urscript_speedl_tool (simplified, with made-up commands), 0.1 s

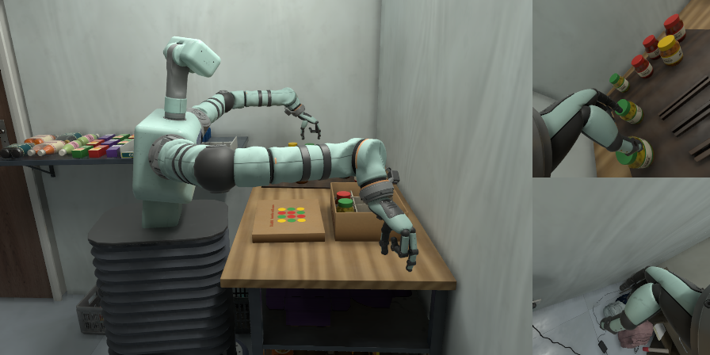R 233 404 716, 0 100 0, 40 1 -92, 38, tips 12 5 104, 13 73 105, 5 37 62. L 182 415 1838, 0 100 -1, -99 0 11, 37, tips 13 -5 105, 12 -74 106, 5 -36 62. Base. Camera 546, -1 31 95, 100 4 0

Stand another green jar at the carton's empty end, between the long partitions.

right: speedl(in_tool([0.000, 0.000, 0.000, 0.00, 0.00, 0.00]), a=5)
right: rq_move(133)
right: set_thumb([0.000, 0.000, 0.000])
right: set_index([0.000, 0.000, 0.000])
right: set_middle([0.000, 0.000, 0.000])
left: speedl(in_tool([-0.144, 0.017, 0.066, 0.01, -0.01, -0.13]), a=5)
left: rq_move(137)
left: set_thumb([0.000, 0.000, 0.000])
left: set_index([0.000, 0.000, 0.000])
left: set_middle([0.000, 0.000, 0.000])
set_base([0.000, 0.000, 0.00])
